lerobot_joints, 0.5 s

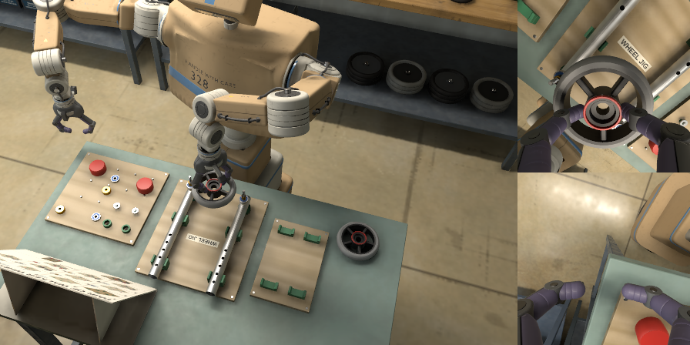R joints 112 71 -126 116 -73 -1 18, 301 -441 46, 1 0 -100, -42 91 0, 37, tips 0 -27 130, 0 27 130. L joints 122 10 -108 114 -67 22 -19, 323 111 161, 0 1 -100, 85 -53 0, 37, tips 0 25 145, 0 -28 146. Torso joints 505. Base. Camera 983 611 1344, -52 -28 -81, -49 87 1
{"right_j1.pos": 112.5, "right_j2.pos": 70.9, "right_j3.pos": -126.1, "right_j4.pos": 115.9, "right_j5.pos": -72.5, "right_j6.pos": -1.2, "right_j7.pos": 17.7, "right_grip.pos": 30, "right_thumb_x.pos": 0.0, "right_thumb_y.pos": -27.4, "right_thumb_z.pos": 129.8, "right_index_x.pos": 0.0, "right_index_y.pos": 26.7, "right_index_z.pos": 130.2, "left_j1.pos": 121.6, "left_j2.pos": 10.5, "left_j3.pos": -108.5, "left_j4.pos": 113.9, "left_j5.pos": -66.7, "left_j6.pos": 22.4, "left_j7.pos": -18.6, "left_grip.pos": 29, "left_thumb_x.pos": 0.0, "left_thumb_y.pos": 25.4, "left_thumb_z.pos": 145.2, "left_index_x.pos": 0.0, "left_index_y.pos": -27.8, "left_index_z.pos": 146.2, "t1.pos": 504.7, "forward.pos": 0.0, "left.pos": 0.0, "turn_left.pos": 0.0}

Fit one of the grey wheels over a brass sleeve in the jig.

{"right_j1.pos": 112.3, "right_j2.pos": 70.8, "right_j3.pos": -126.1, "right_j4.pos": 116.0, "right_j5.pos": -72.4, "right_j6.pos": -1.3, "right_j7.pos": 17.9, "right_grip.pos": 30, "right_thumb_x.pos": 0.0, "right_thumb_y.pos": -28.1, "right_thumb_z.pos": 129.8, "right_index_x.pos": 0.0, "right_index_y.pos": 27.2, "right_index_z.pos": 130.3, "left_j1.pos": 120.1, "left_j2.pos": -8.1, "left_j3.pos": -103.9, "left_j4.pos": 100.9, "left_j5.pos": -66.5, "left_j6.pos": 24.5, "left_j7.pos": -10.7, "left_grip.pos": 17, "left_thumb_x.pos": 0.0, "left_thumb_y.pos": -3.7, "left_thumb_z.pos": 131.7, "left_index_x.pos": 0.0, "left_index_y.pos": 15.4, "left_index_z.pos": 124.2, "t1.pos": 505.6, "forward.pos": 0.0, "left.pos": 0.0, "turn_left.pos": 0.0}
